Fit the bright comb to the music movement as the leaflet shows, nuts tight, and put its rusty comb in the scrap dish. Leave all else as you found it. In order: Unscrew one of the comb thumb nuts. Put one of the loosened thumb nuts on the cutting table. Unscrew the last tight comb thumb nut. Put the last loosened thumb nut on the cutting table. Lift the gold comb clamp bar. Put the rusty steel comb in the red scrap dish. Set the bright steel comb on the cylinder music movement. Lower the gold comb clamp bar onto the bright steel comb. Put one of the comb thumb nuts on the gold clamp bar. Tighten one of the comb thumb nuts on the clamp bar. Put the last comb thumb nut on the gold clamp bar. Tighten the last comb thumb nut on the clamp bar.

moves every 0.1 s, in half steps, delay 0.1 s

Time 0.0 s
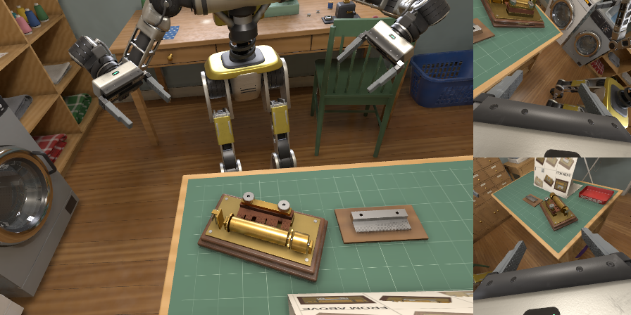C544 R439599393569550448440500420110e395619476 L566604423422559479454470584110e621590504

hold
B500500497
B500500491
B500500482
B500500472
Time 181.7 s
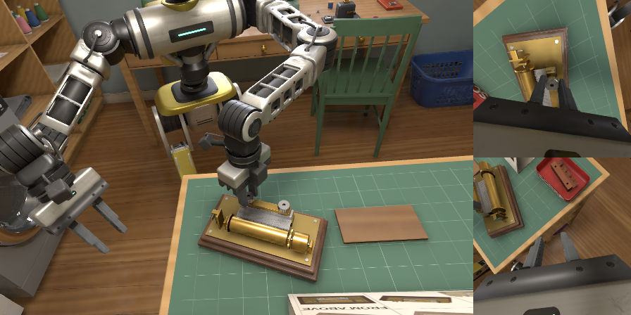C544 R433617319544587476452500412034e373608381 L494634351500600500581500559024e537577409

L504500498500618500500
L504500498500618500500
L504500498500608500500
L502500499498566501500
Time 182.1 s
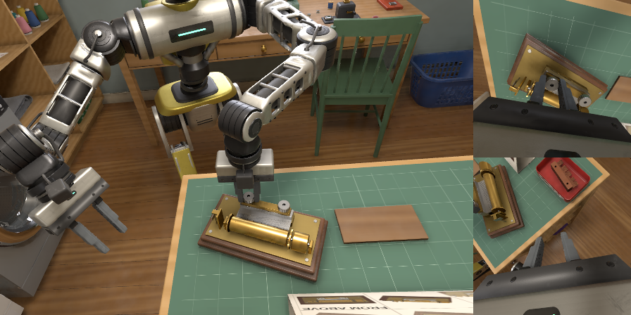C544 R433617319544587476452500412034e373608381 L494634351500600501597500474024e537577409

L502500499498522501500
L502500499500504500500
hold
hold
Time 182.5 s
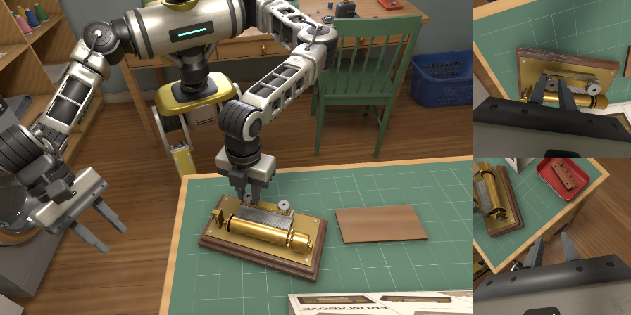C544 R433617319544587476452500412034e373608381 L494634351500600500590500456024e537577409

L502500499500450500510
L502500499500400500500
L500500500500384500500
L498500501500384500500
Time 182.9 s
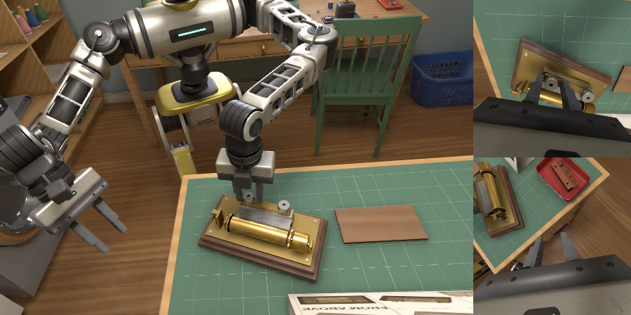C544 R433617319544587476452500412034e373608381 L495634351500600500600500503034e537577409

L498500501500384500500
L500500500500382500500
L500500500500382500500
L500500500500384500500
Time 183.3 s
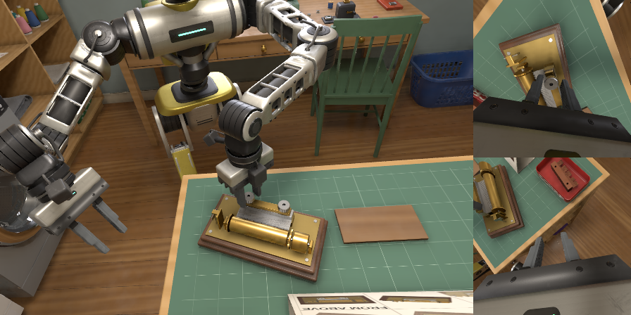C544 R433617319544587476452500412034e373608381 L494634351500600500569500572034e537577409

L499500498500384500500
L499500498500382500500
L500500500500382500500
L500500500500384500500
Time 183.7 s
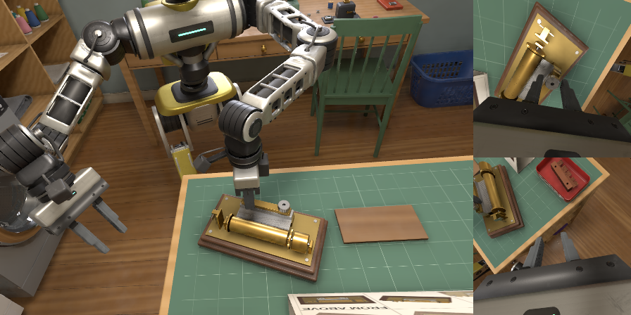C544 R433617319544587476452500412034e373608381 L494634351500600500475500597034e537577409

L500500500500384500500
L500500500500384500500e500508500
L500500500500384500500
L501502502500384500500
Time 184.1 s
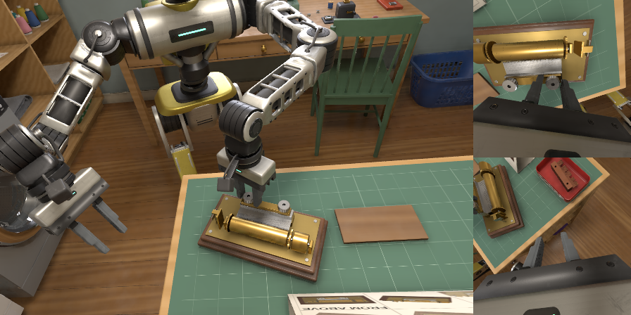C544 R433617319544587476452500412034e373608381 L494634351500600500414500552034e537578409

L501500502499384498500
L500500500500382500500
L499500498500382500500
L500500500500382500500
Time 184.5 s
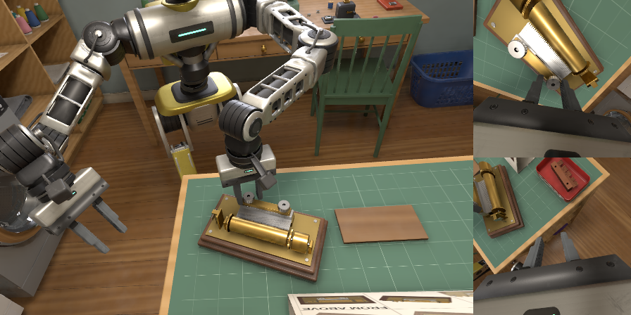C544 R433617319544587476452500412034e373608381 L494634351500600500411500455034e537579409

L498500501500384500500
L500500500500384500500
L500500500500384500500
L500500500500384500500
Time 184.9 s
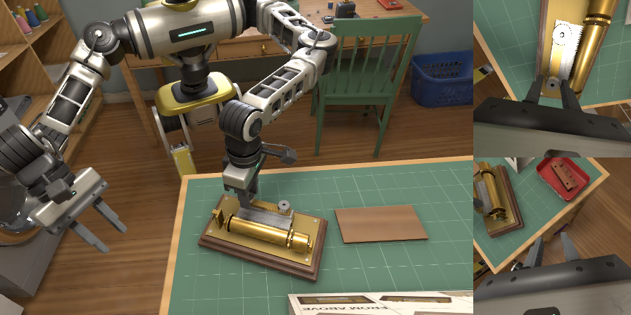C544 R433617319544587476452500412034e373608381 L494634351500600500479500402034e537580409

L500500500500382500500
L500500500500390500500
L500500500500434500500
L500500500502478499500
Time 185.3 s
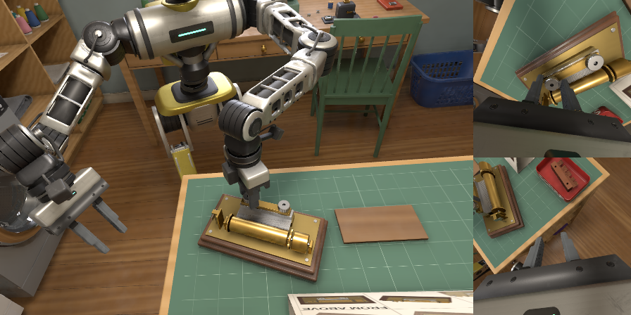C544 R433617319544587476452500412034e373608381 L494634351500600500557500418034e537580409

hold
hold
L500500500498546501479
L500500500499590503500
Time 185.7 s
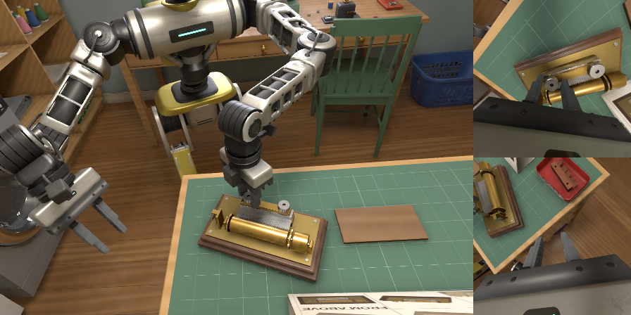C544 R433617319544587476452500412034e373608381 L494634351500600500556500417034e537580409

L500500500500604500500
L500500500500604500500
L500500500500604500500
L501500502500604500500
